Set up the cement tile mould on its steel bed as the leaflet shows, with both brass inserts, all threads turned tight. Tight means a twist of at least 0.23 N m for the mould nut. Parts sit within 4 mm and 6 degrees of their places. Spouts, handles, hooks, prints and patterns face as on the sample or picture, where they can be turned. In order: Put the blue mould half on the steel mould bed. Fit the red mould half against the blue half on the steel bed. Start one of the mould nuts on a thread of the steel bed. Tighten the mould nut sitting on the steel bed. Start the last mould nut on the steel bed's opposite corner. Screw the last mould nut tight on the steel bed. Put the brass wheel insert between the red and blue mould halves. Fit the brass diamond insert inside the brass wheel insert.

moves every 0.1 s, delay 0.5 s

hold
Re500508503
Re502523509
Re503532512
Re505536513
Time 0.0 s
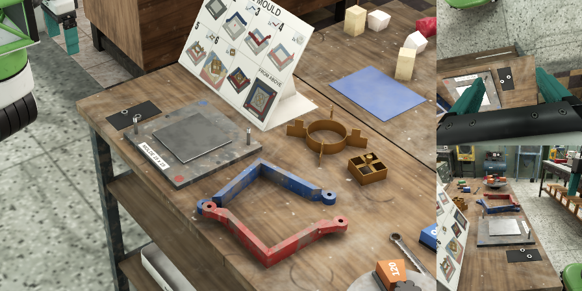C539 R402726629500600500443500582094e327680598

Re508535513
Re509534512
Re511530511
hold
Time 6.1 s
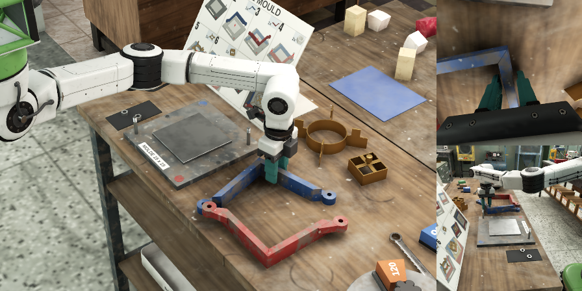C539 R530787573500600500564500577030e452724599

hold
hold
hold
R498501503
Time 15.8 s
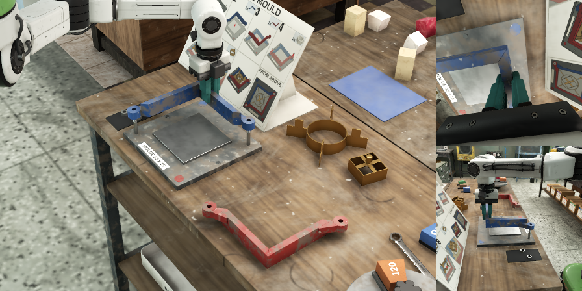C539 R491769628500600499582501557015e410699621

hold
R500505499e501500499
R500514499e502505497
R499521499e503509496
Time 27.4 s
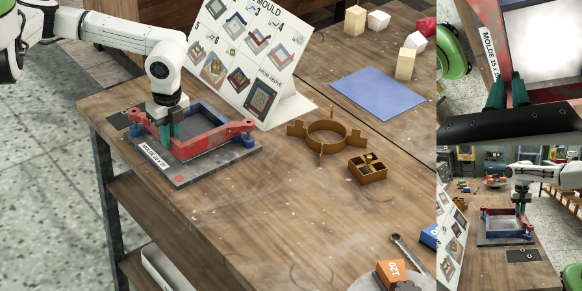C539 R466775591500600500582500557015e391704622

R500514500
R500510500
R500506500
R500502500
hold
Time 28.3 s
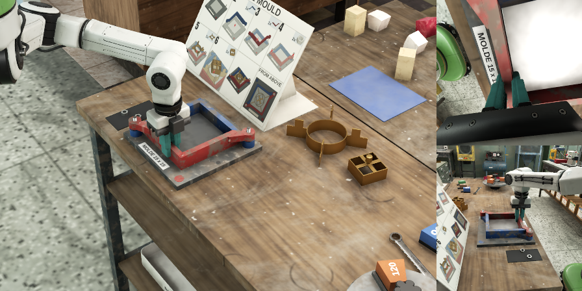C539 R466783591500600500582500557015e390708620

hold
hold
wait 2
R500499500
hold
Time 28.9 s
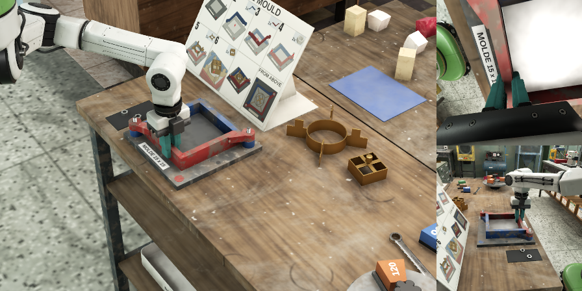C539 R466783591500600500582500558020e390708620

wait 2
R500492500
R499482500500499500500
R498469503500497500500e497483506
R494463508500495500500e492479507
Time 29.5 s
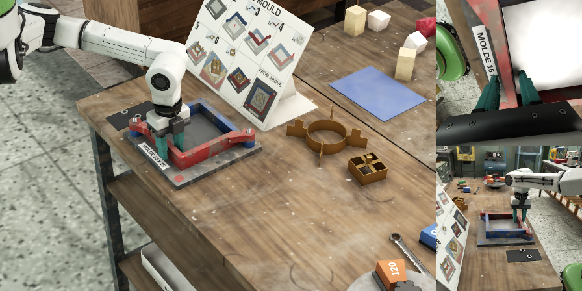C539 R466783591500600500582500558036e390708620

R485470522500493500500e479480506
R476483535500492500500
R470493543500492500500
R469498545500492500500
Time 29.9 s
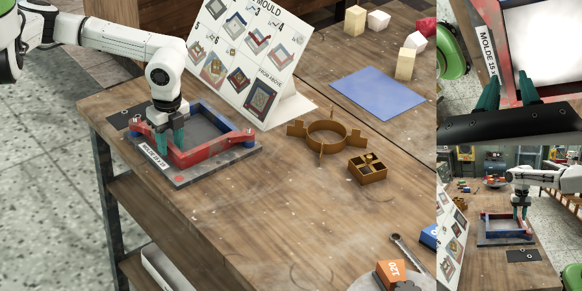C539 R466776592500600500581500559036e390705621

R469500546500492501500
R469500546500492501500e467492494
R469500546500492500500e469493493
R469501545500492500500e473494493
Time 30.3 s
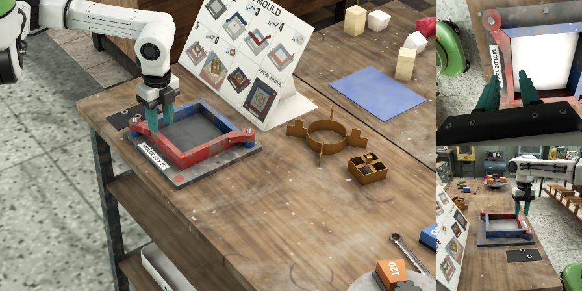C539 R457767604501600500574499567036e377698623

R470505544500492500500e478498493
R472511542500492500500
R479522531500492500500
R487531518500493500500
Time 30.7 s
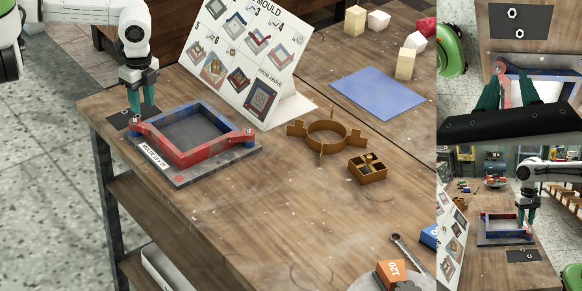C539 R445767623500600500565500576036e363696620

R494528507500495500500
R498519502501497500500
R500509500
hold
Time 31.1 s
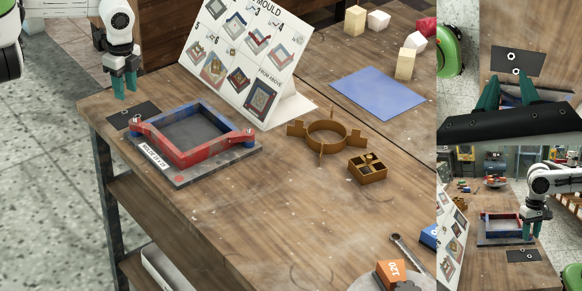C539 R433772640500600499556500583036e356697617

hold
hold
hold
R501508500500499500491
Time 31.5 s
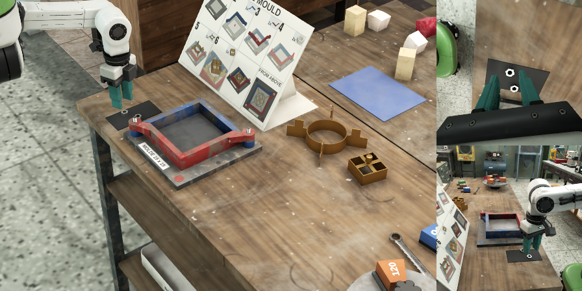C539 R432781642500600500552500585036e356702615

R501516500
R501520499
R500516500e503506499
R500510500
hold
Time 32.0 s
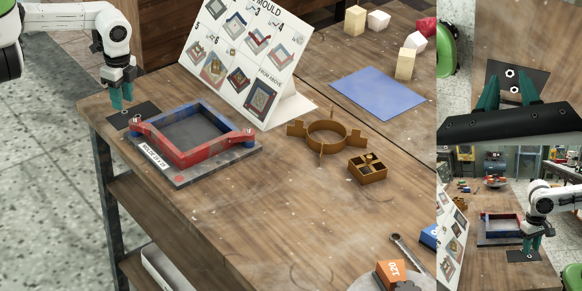C539 R432782642500600500552500586036e356703615

hold
R500499499500500500473
hold
hold
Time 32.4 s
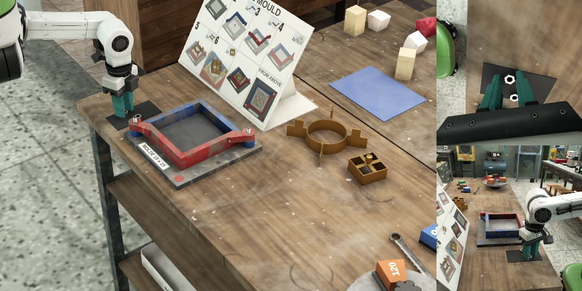C539 R432789642500600500551500586027e358706615

hold
hold
hold
hold
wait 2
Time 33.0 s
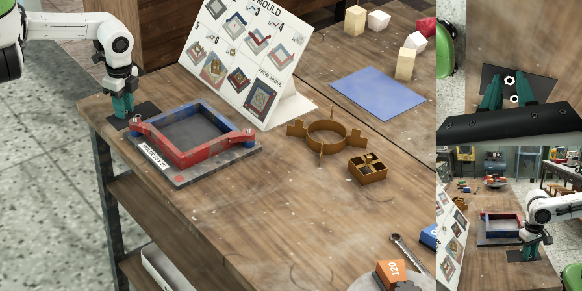C539 R432789642500600500551500586020e358706615

hold
R500494500500496500500
R500489500500491500500
R499485500500486500500
R500485500500483500500
R500485500500482500500
R500485500500481500500
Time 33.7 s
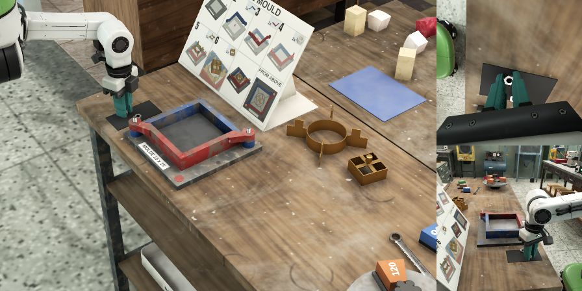C539 R432789642500600500551500586016e358706615

R500485500500481500500e497494501
R501485499500481500500
R500485499500480500500
R500486499500480500500
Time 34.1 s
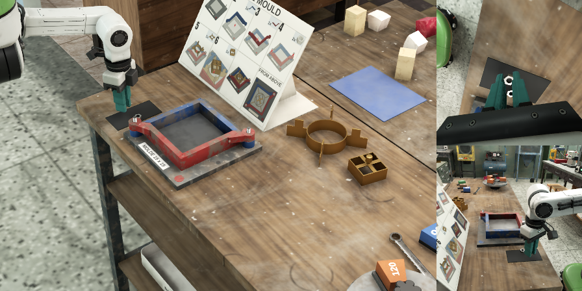C539 R432783642500600500532500595016e356705615

R501487498500481500500
R501488497500481500500
R501489496500481500500
R502490496499481500500e499498500
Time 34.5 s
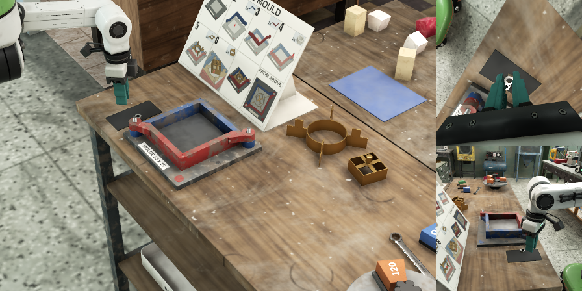C539 R432777642500600500505500600016e355703615

R503491495499480500500e500498501
R502492493500480500500
R503493492500481500500
R503493492500481500500
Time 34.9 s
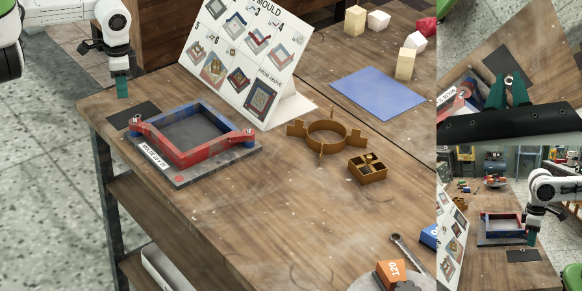C539 R432772641500600500477500597016e354703615

R504495491500481500500
R504496489500481500500
R504497488500480500500
R505497487500480500500e502504499
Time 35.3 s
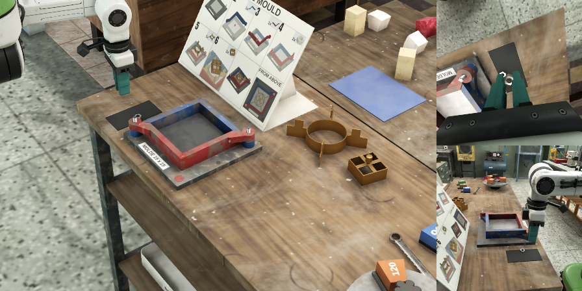C539 R433768638500600500450500587016e354703615

R505499487500481500500e502504499
R505500486500481500500
R506500485499480500500
R507499483499480500500
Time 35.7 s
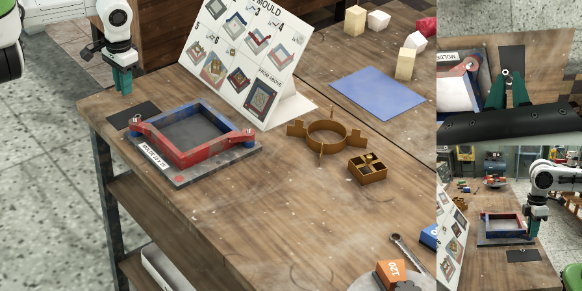C539 R435766635500600500428500570016e355705614

R507500482500481500500
R507501482500481500500
R506501484500481500500
R506502486500481500500e505509498
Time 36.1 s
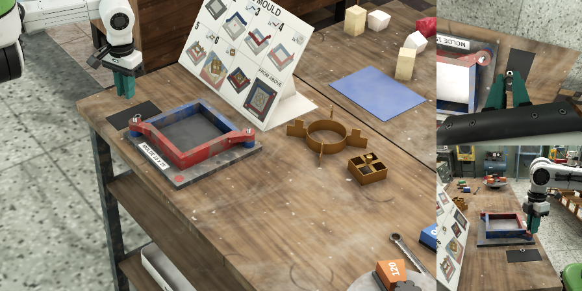C539 R437766629500600500412500547016e356708613

R505503488500480500500e504508498
R504504490500480500500
R502504493500481500500
R502504495500483500500
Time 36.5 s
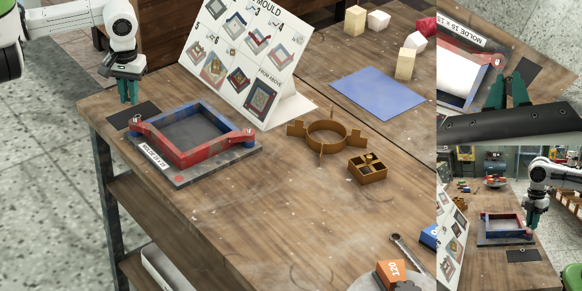C539 R440766622500600500402500520016e358713612

R501504497500486500500
R500505499500489500500
R500503500500494500500
R500501500
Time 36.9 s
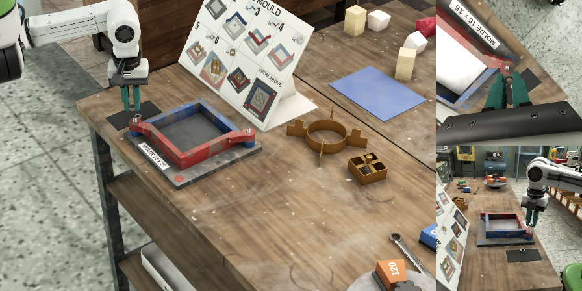C539 R442768617500600500400500492016e360717611

hold
R500500500500500500500
hold
R500501500
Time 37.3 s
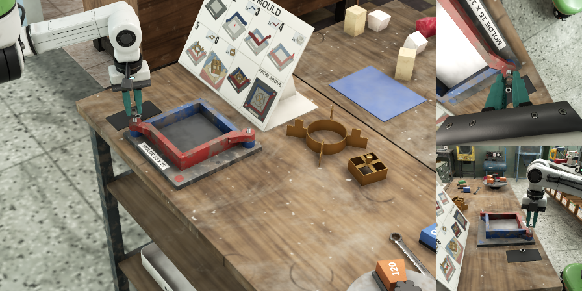C539 R442770616500600500404500473016e360720609

R501503500
R501505500
R500505500
R500507500
R500509499
R500509499
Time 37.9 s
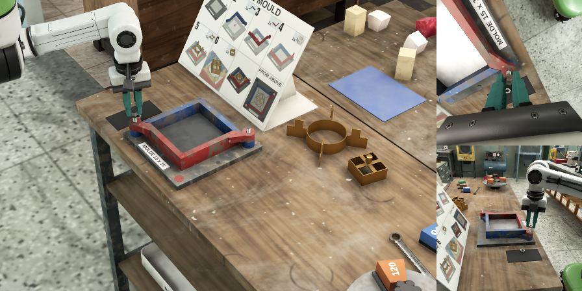C539 R442770616500600500404500473016e360720609

hold
hold
R500500500500522500500e498488506
R500500500500544500500
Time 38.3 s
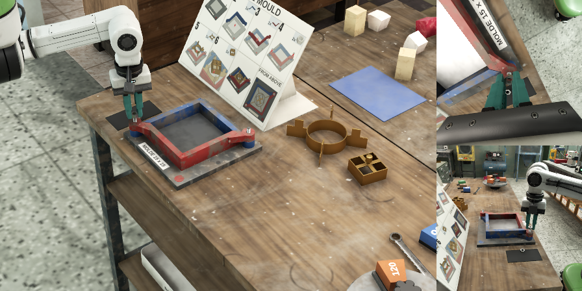C539 R443773616500600500404500473016e360722608

R500500500500555500500
R500500500500556500500e499477513
R500500500500556500500
R500500500500556500500
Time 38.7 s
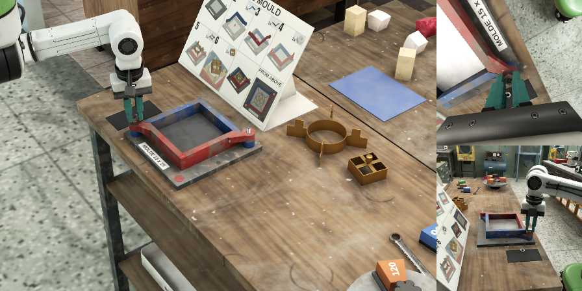C539 R443774616500600500403500475016e360721608

R500500500500556500500e501479509
R499500500500556500500
R499500500500556500500
R499500500500556500500e503480508
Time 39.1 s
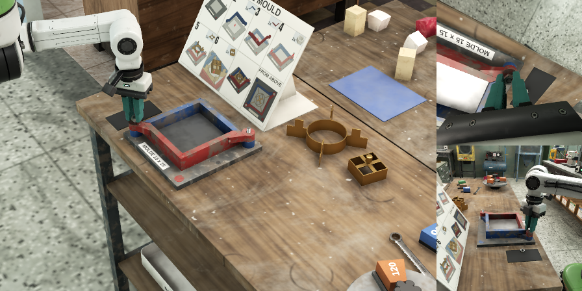C539 R443774616500600500413500550016e360711613

R500500500500556500500
R499500500500556500500
R499500500500556500500
R499500500500556500500e505483506
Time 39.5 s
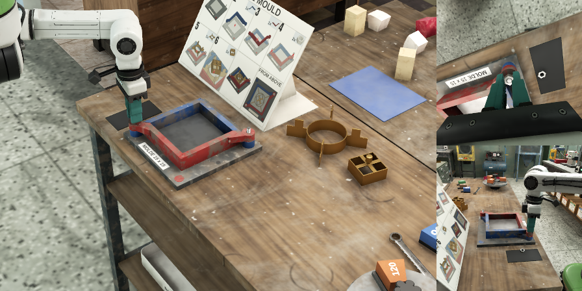C539 R443775616500600500476500597016e361703617

R499500500500556500500
R499500500500557500500
R499500500500556500500
R499500500500556500500e503493502
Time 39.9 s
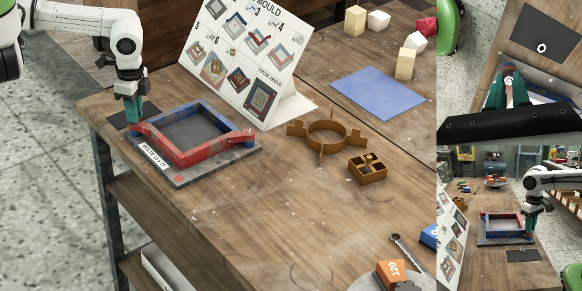C539 R443775616500600499553500585016e362696620

R499500500500556500500e500499500
R499499500500556500500
R499499500500556500500e500499500
R500499500500553500510
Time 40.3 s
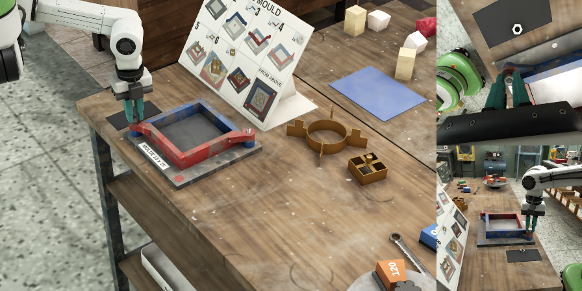C539 R443775616500600500598500521016e364690622

R500499500500534500500
R500499500500514500500
hold
hold
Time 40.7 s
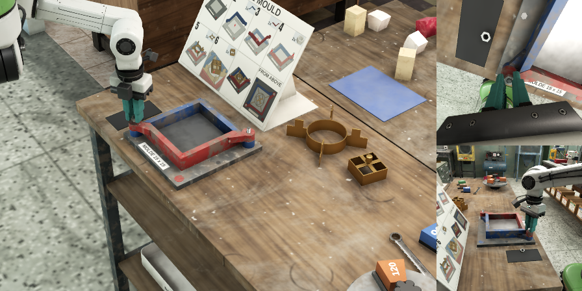C539 R443775616500600500583500444016e365689622

hold
hold
hold
R500500500500477500500
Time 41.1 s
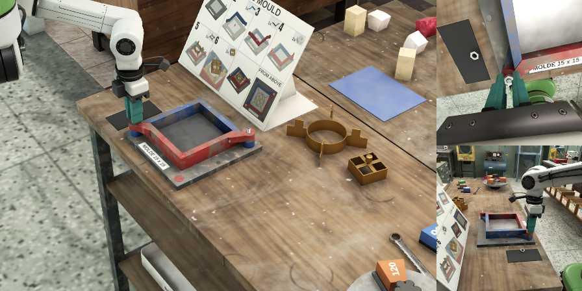C539 R443775616500600500554500416023e365688622

R500500500500455500500
R499500499500445500500
R500500500500444500500e495513496
R500500500500443500500
R500500500500443500500
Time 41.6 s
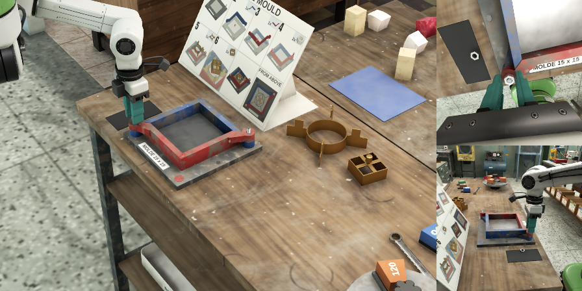C539 R443774616500600500563500422026e365689622

R500500499500444500500
R500500499500444501500
R500499500500444501500e498516494
R500499500500444500500
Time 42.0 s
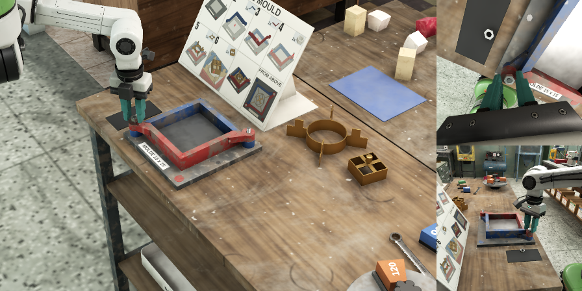C539 R443775616500600499600500491026e363695620

R500500500501444500500
R500500500500444500500e498518492
R500500500500444500500
R499500500500443500500
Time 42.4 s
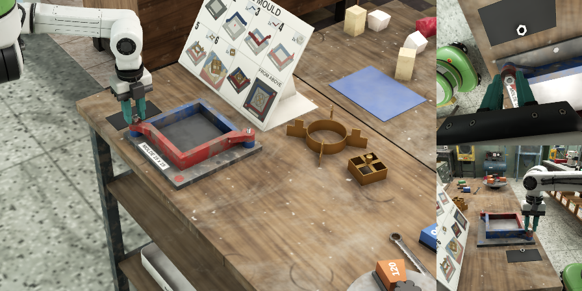C539 R443775616500600499575501566026e361703617

R500500500500443500500
R500500500500444500500e501520490
R500500500500444500500
R500500500500444500500
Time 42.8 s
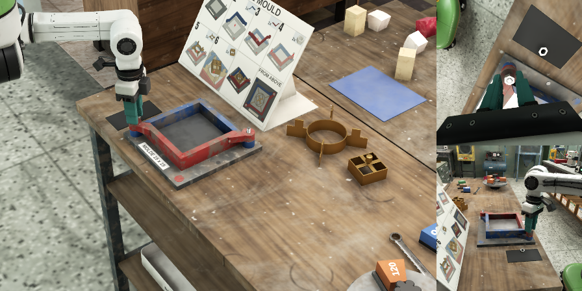C539 R442774616500600500505500600026e360710614

R500499499500444500500
R500499499500444501500e504514491
R500500500500444500500e502504497
R500500501500444500500e500499501
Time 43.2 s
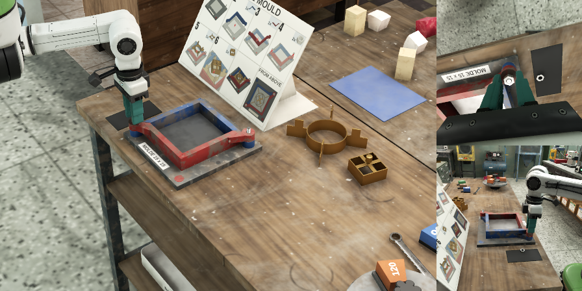C539 R442775616501600500431500573026e360719609

R500500499500444500500e500499501
R500499499500444500500e500499501
R500500500500443500500e500500500
R500500500500447500500e502507496
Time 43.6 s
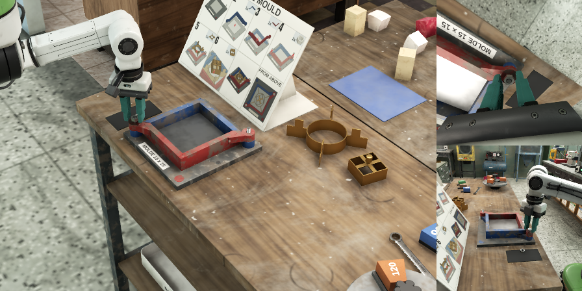C539 R442774616500600500400500501026e361726605

R500500500500466500500
hold
R500499500500498500500
R500499500500500500474
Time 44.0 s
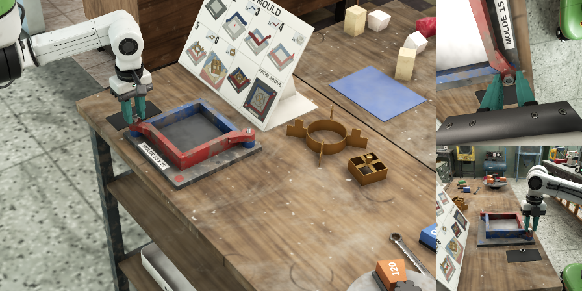C539 R442775616500600500430500429026e361726605

hold
hold
hold
hold
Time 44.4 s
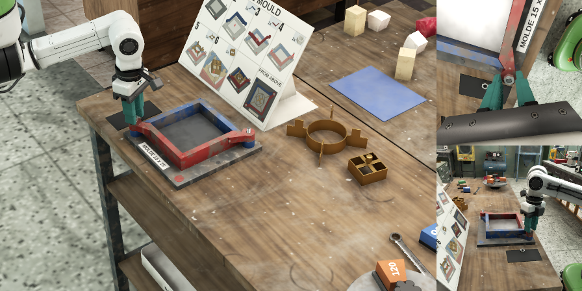C539 R443774616500600500455500411026e362728604

hold
R500500500500504500500
R500500500500522500500
R500500500500543500500e496480512
R500500500500554500500
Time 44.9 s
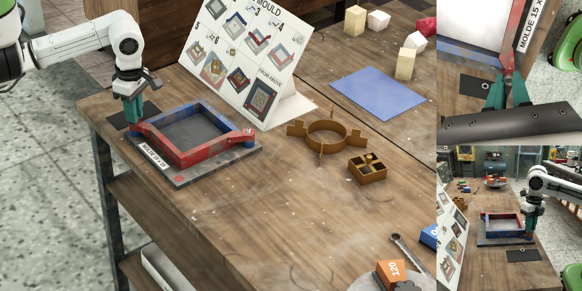C539 R442774616500600500454500411016e362728604

R500500500500556500500e496475515
R500500499500556500500
R500500499500556500500e499476513
R500501499500556500500
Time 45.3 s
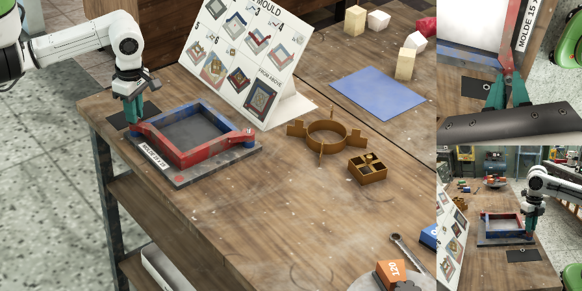C539 R443775616500600500437500422016e361724606

R500501499500556500500
R499501499500556500500e501478510
R499501499500557500500
R499501499500557500500
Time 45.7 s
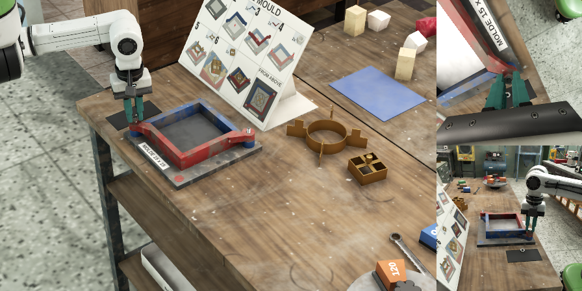C539 R443775616500600500400500491016e360714612

R499501499500556500500
R499501499500556501500e504483507
R499501500500556501500
R499501500500556500500e505483506
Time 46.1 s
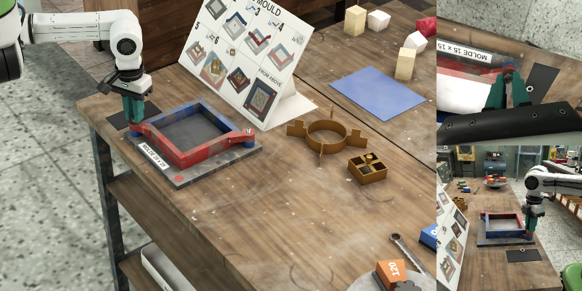C539 R443775616501600500424500565016e360705616

R499501500500556500500
R499501500500556500500
R499501500500557500500e506485505
R499501500500557500500
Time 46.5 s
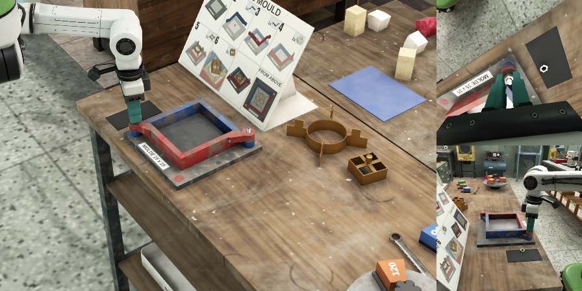C539 R443775616500600500495500600016e362698619

R499501500501556500500
R499501500501556500500e501501500
R499501500500556500500
R499501500500556500500
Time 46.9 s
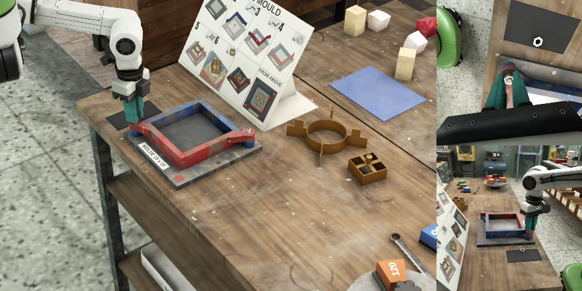C539 R443775616500600499568500573016e364692621

R499501500501557500500e500503499
R500501500500557500500
R500501500500553500510
R500501500500534500500
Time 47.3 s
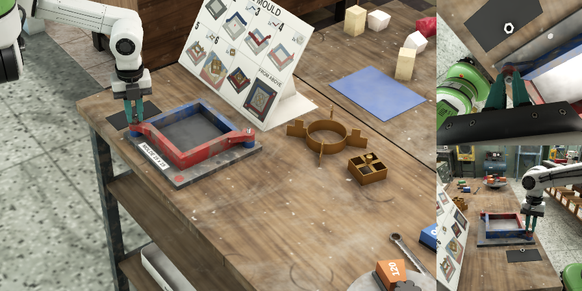C539 R443775616500600500600500501016e364690622

hold
R500501500500502500500
hold
hold
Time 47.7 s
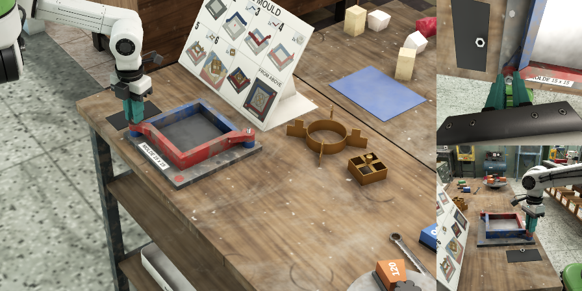C539 R443775616500600500570500429016e365688622

hold
R500500500
hold
hold
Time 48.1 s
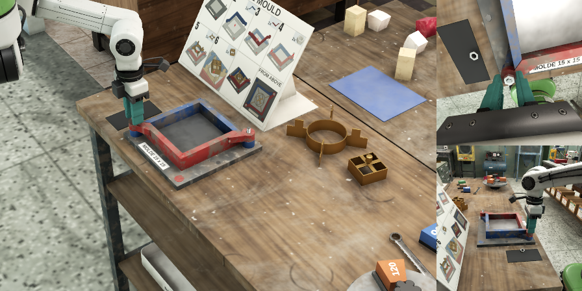C539 R443775616500600500554500416026e365688622

R500500500500478500500
R500500500500455500500
R500499500500444500500
R500499500500444500500
R500500499500444500500e496512496
R500500499500444501500
R500500500500444501500
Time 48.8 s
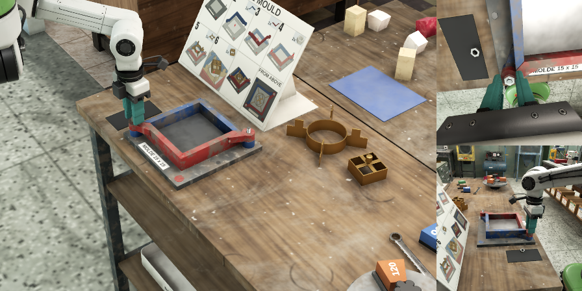C539 R443775616500600500577500436026e364691621

R500500500500444500500
R500500500501444500500
R500500500501443500500
R500500500500443500500e497518492
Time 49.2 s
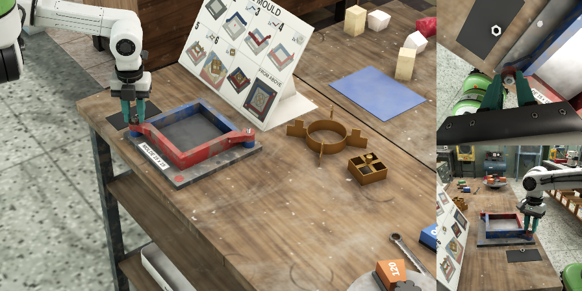C539 R443775616500600499599500511026e363696620

R500499500500444500500
R500499500500444500500
R500500499500444500500
R500500500500444500500e500520490
